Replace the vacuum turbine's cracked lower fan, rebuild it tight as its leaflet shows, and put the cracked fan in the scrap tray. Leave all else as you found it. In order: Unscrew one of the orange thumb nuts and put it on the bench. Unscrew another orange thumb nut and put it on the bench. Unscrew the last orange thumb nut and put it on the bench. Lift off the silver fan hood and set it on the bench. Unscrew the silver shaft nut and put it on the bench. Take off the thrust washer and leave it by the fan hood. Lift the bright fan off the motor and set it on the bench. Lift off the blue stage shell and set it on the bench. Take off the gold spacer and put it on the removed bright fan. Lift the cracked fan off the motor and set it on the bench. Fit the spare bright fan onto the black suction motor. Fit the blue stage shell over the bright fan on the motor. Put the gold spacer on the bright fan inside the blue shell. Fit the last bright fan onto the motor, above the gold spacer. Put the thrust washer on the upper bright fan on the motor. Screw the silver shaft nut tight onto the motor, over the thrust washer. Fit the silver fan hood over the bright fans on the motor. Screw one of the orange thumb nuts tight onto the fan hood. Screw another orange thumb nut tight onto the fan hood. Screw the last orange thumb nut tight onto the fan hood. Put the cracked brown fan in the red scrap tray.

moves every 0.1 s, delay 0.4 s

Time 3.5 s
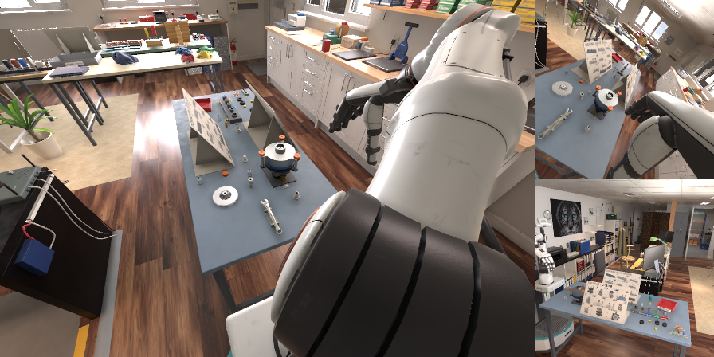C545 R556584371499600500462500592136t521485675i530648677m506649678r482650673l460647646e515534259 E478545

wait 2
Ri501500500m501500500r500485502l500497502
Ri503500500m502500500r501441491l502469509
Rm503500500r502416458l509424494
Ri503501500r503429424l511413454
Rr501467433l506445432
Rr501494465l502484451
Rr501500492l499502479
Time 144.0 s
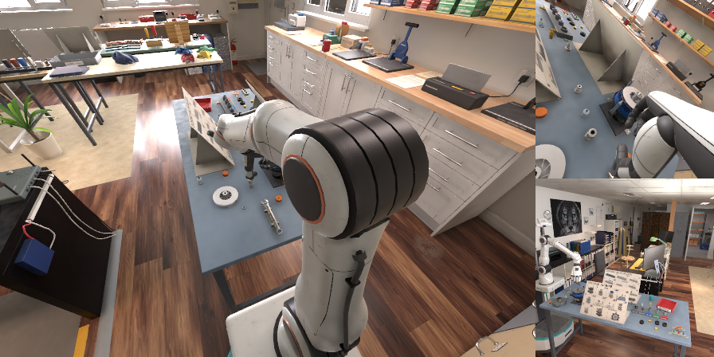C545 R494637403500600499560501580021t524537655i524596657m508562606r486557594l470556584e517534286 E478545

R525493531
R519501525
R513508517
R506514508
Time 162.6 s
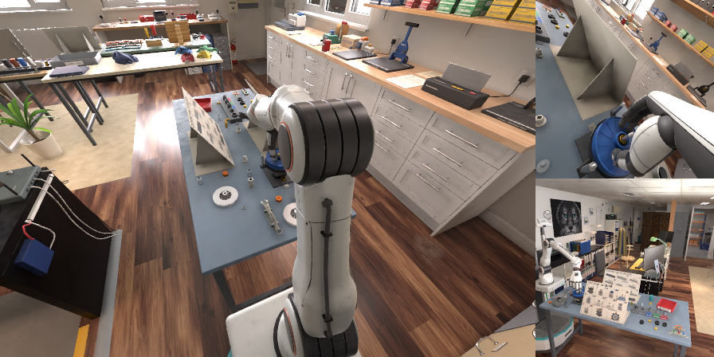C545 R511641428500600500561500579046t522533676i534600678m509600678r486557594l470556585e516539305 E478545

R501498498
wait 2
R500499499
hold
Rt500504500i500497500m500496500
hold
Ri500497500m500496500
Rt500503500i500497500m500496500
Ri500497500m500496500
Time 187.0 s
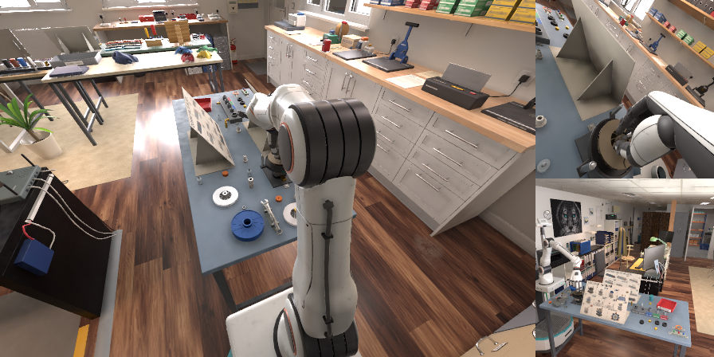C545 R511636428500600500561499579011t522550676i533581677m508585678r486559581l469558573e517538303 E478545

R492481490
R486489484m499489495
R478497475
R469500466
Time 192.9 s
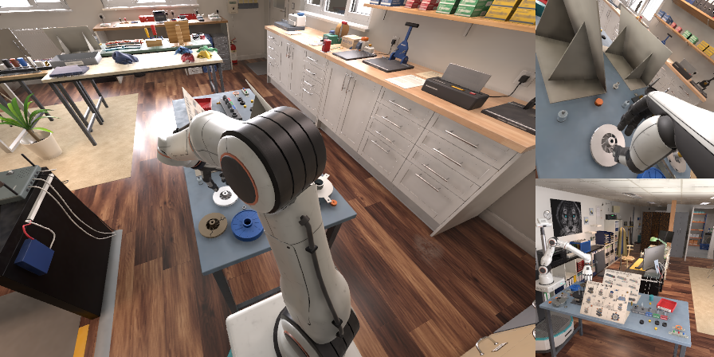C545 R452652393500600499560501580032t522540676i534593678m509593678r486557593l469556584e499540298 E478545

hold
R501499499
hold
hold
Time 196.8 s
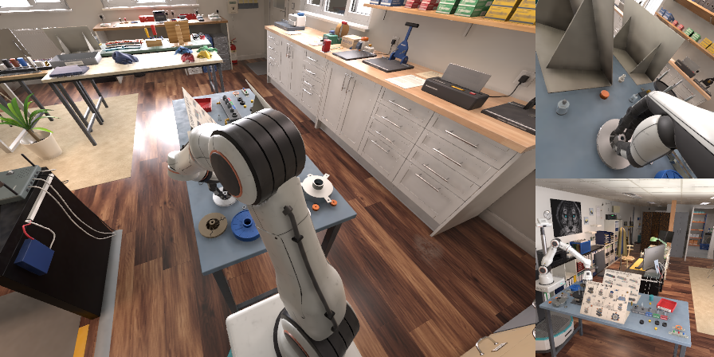C545 R453665393500600500560500580010t521550676i534581678m509581678r486558581l469559573e496543302 E478545

R501478499
R501471499
R501469500
R501467500
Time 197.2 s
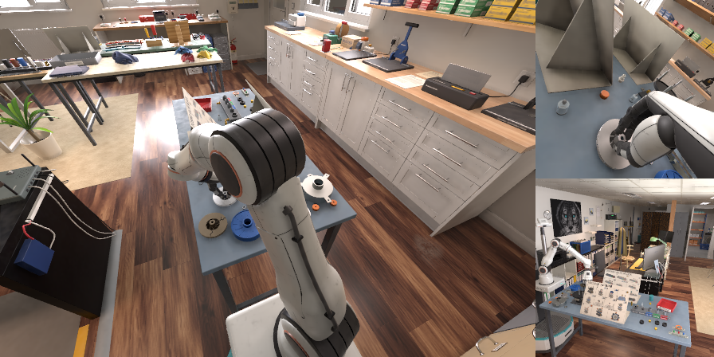C545 R453664393500600500560500580010t521550676i534581678m509581678r486560580l469560573e496542301 E478545

R502467500
R506470502
R512472507
R523472512
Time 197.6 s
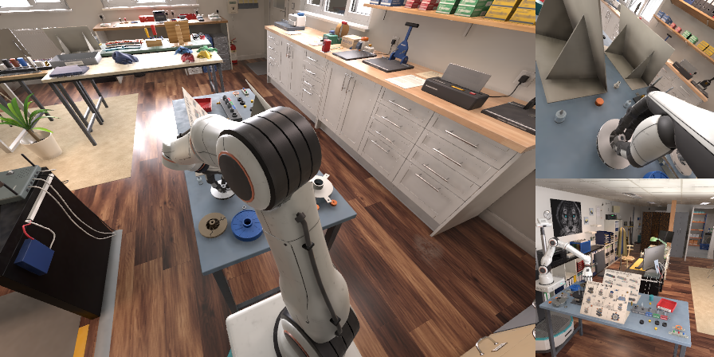C545 R453650393500600500560500580010t521550676i534581678m509581678r485561580l469560573e500539297 E478545

R531470517
R538467521
R543466524
R546470526501501499500
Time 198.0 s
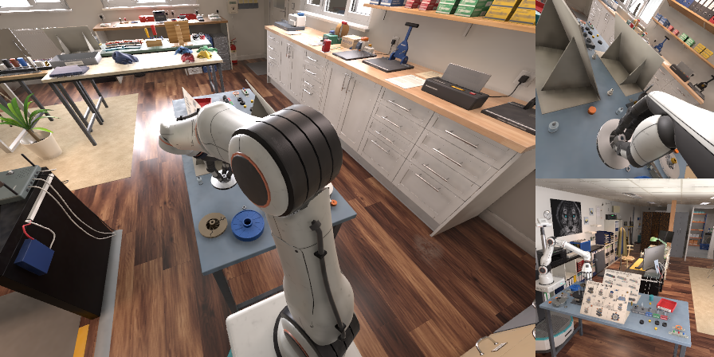C545 R458638396500600500560500580010t521550676i534581678m509581678r485561580l469560573e505537294 E478545

R549476527
R552484529
R554491530
R552494529t504521493i497489496
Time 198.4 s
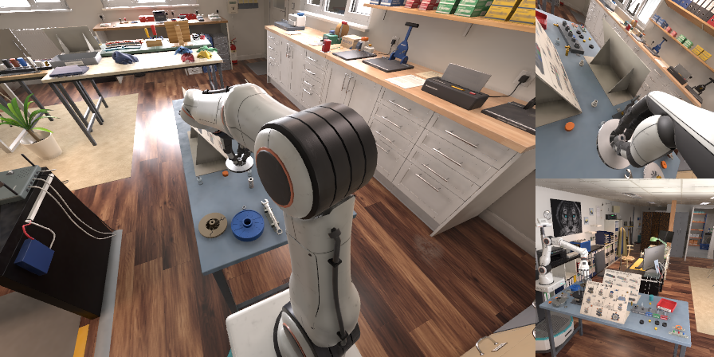C545 R476624407500600499560501580010t521550676i534581678m509581678r485561580l469560573e512536292 E478545

R548495526
R537497521
R526500514
R515505508501500499500
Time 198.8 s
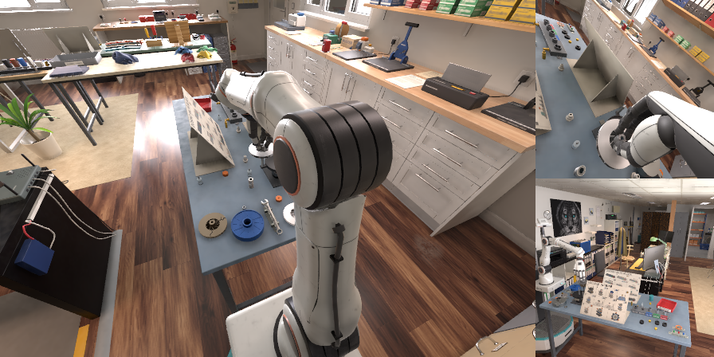C545 R498620420500600499560501580010t521550676i534581678m509581678r485561580l469560573e516536295 E478545

R508510503
R503508501
hold
hold
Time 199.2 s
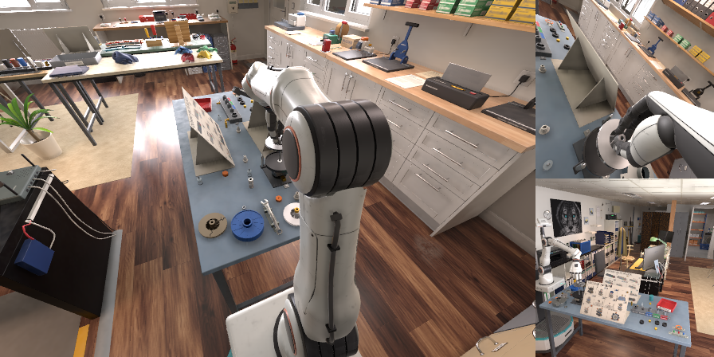C545 R510620427500600499560501580010t521550676i534581678m509581678r485561580l469560573e518537299 E478545

hold
hold
R500499499
R499499499
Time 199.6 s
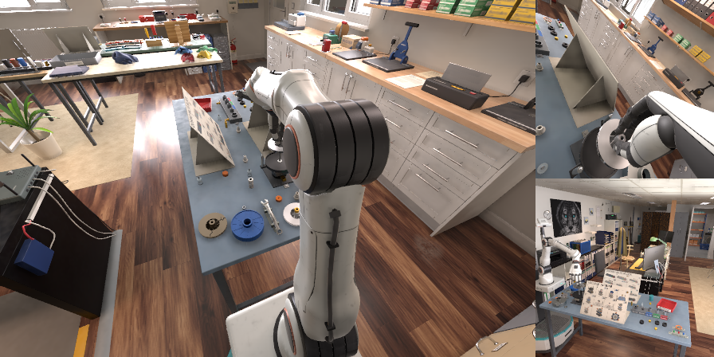C545 R511622428500600500560500580010t521550676i534581678m509581678r485561580l469560573e518537300 E478545

hold
hold
hold
R502500499
R502501498
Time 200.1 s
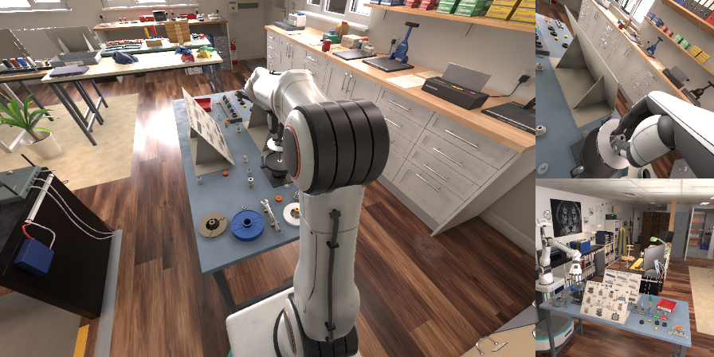C545 R511622428500600500561500580010t521550676i534581678m509581678r485561580l469560573e517537300 E478545

R502502498
R501502499
R500503499
R500504499
R501504499
R501504499
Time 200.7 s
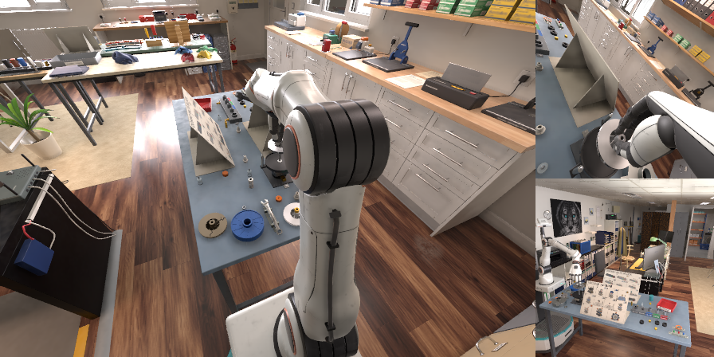C545 R511623428500600500560500580010t521550676i534581678m509581678r485561580l469560573e518537300 E478545

hold
R500500499
hold
hold
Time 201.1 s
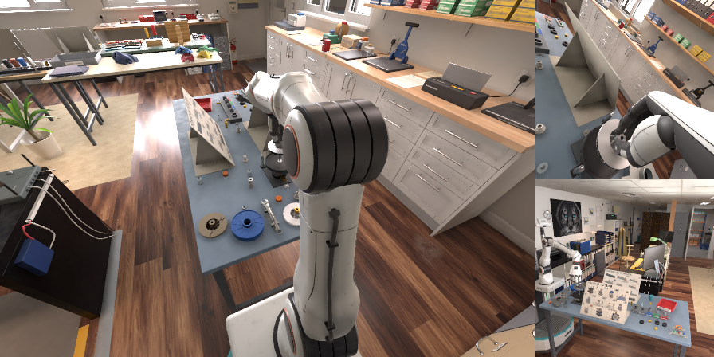C545 R511625428500600500561500580010t521550676i534581678m509581678r485561580l469560573e517537300 E478545

R501508499
R501517499
R500523499
R500523499
R500523499
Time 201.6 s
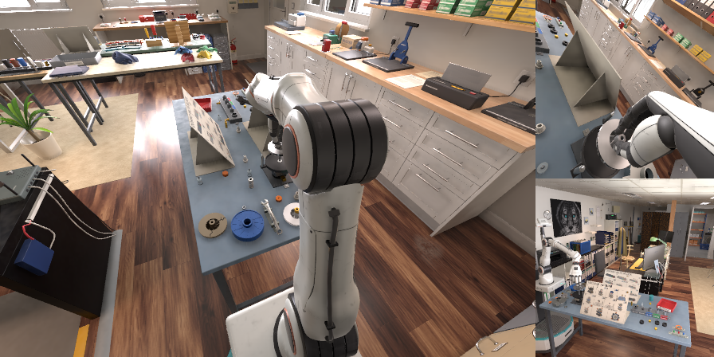C545 R511626428500600500561500580010t521550676i534581678m509581678r485561580l469560573e517538301 E478545

R500522499
R500517499
R500511499
hold
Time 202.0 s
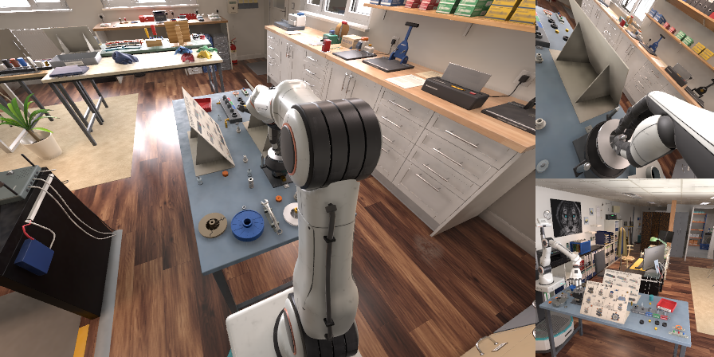C545 R511637428500600500561500580010t521550676i534581678m509581678r485561580l469560573e517539304 E478545

hold
R500501499
hold
Rt503516495i498491497m499493497
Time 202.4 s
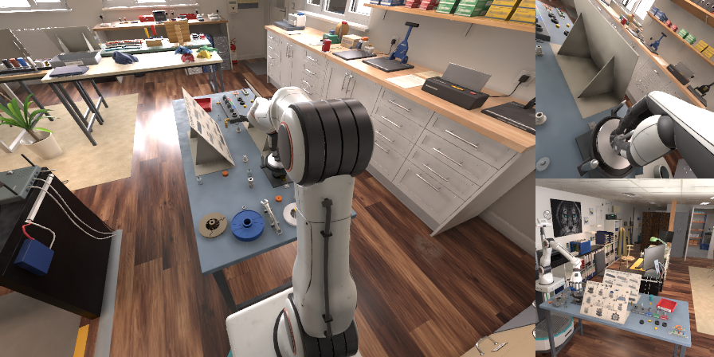C545 R511643428500600500561500580010t521550676i534581678m509581678r485561580l469560573e516539305 E478545

Rt501505499i499497499m500498499
Rt500499500i500501500m500501500
Rt500499500i500501500
Rt500498500i500502500m500502500
Rt500498500i500502500m500502500
Rt500494500i500507500m500508500r500499502l500499502
Rt501491500i500509500m500509500r500500505l500500504
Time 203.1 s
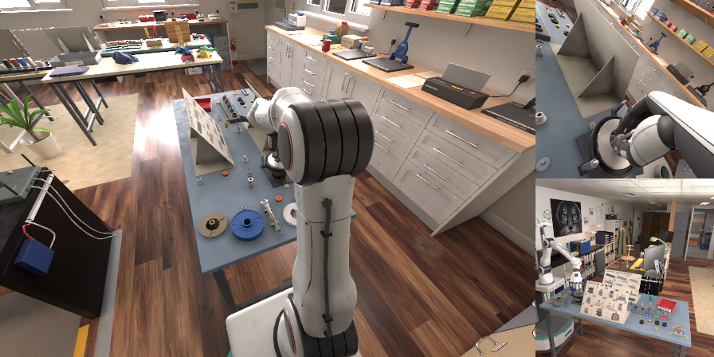C545 R511643428500600500561500580013t521548676i534583678m509583678r485561580l469560573e516539305 E478545

Rt501491501i500510500r500499506l500498505
Rt501492501i499507500m500502500r501495506l501497508
Ri499505500r500496506l502496505
Rt500502500i500502500r500498508l502498506
Rt500511498i500496500m500497499r500501503l501500502
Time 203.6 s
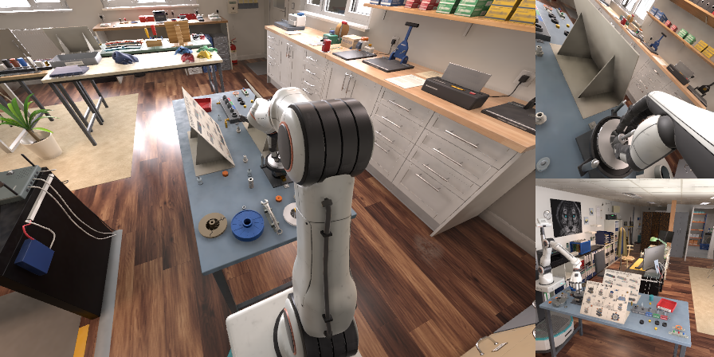C545 R511643428500600500561500580028t522542676i534591677m509592678r486560584l468559576e516539305 E478545

Rt501519496i500492499m500493498r500502498l500501498
Rt502523494i499489498m499491497r500500496l501501496
R501498499t501515495r500500497
R501490500t501505498i500500499m500500499r500499500l501500500
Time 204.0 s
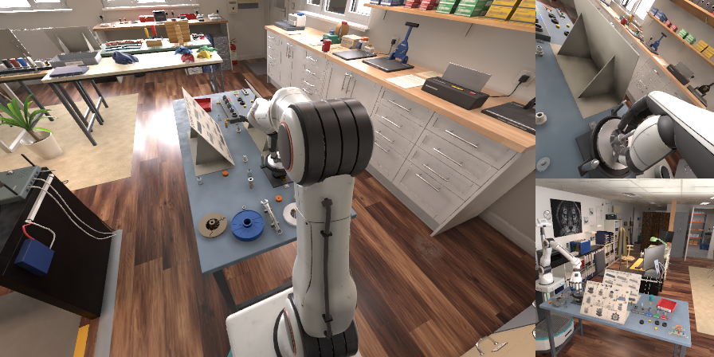C545 R511643428500600500561500580030t522542676i533594677m509591677r486557592l470555584e516539305 E478545

R502480501t499491501i500509501m501509501r500500503l500500502
R502471501t499482503i501513502m501514502
R501468500t499481503i501512502m500513502r500500503l500500503
R500468499t500487502r500500503
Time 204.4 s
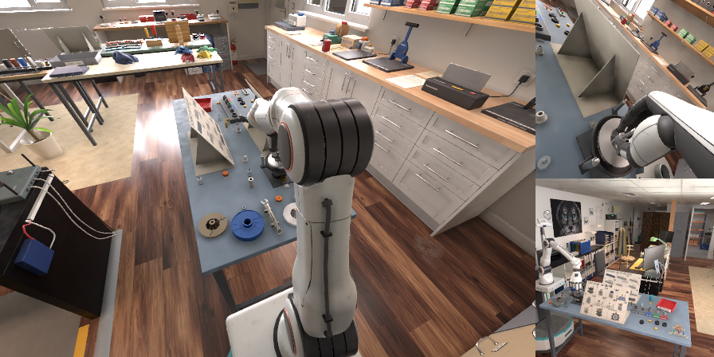C545 R511642427500600500561500580012t522552674i533586676m508586676r486557588l470556580e516539305 E478545

R500470498t500495500
R498475493l500499501
R495482487
R491489478
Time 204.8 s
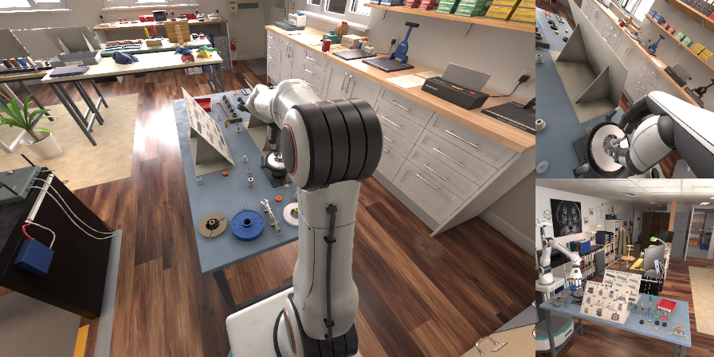C545 R511630428500600500561500580045t521533677i534600678m509600678r486557592l470556583e517538301 E478545

R488498470
R483507461
R479514453
R479520451
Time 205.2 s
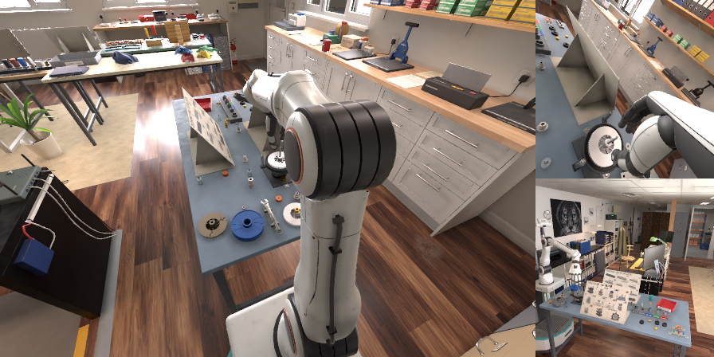C545 R509622422500600500561500580046t521533676i534600678m509601678r486557594l470555584e518536295 E478545

R479524451
R478526452
R478527452
R479527452
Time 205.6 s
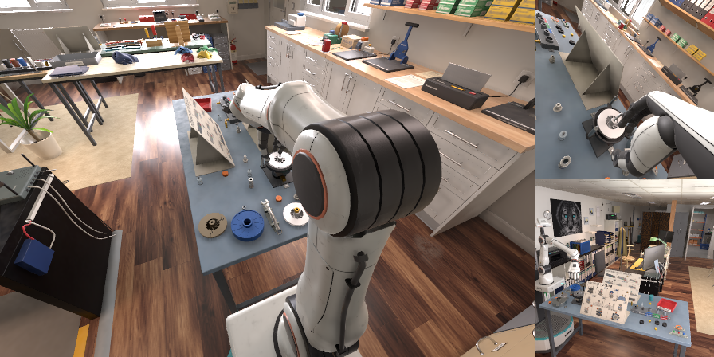C545 R501628404501600501561499580047t521533676i534600678m509601678r486557594l470555584e520533282 E478545

R479527451
R479526452
R479526454
R482523460
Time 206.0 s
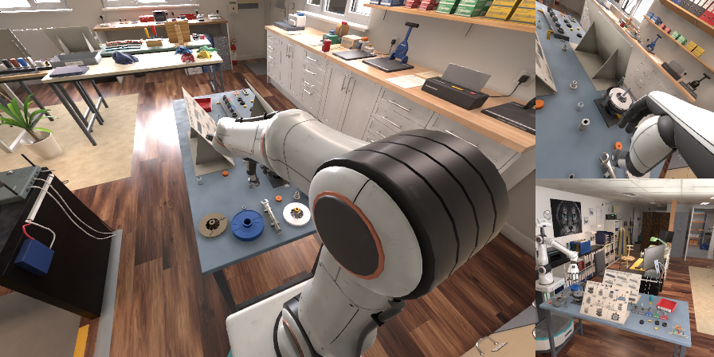C545 R491639382501600502561498580047t521533676i534600678m509601678r486557594l470555584e524532272 E478545

R486519468
R491514479
R495509489
R498504495
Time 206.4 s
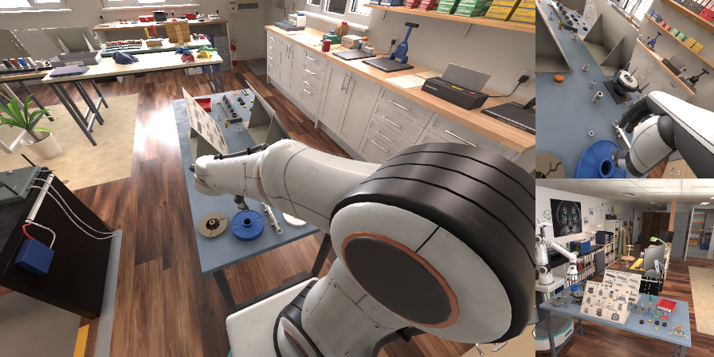C545 R483650363501600502561498579047t521532676i534600678m509601678r486557594l470555584e527532269 E478545

hold
R500500500499500501500
hold
R501501500
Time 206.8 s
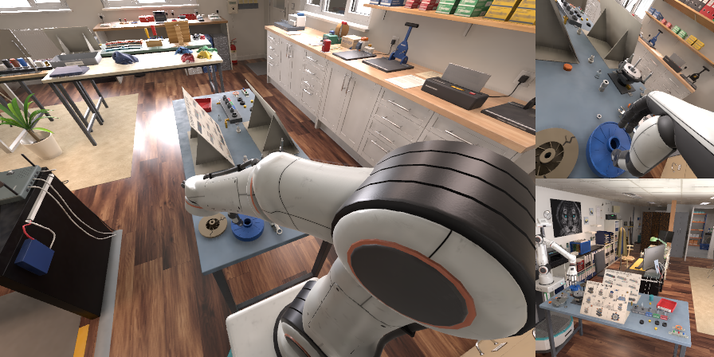C545 R480654356501600501561499579047t521532676i534600678m509601678r486557594l470555584e527532270 E478545

R501506501500500501500
R501511501
R501514501
R500513500
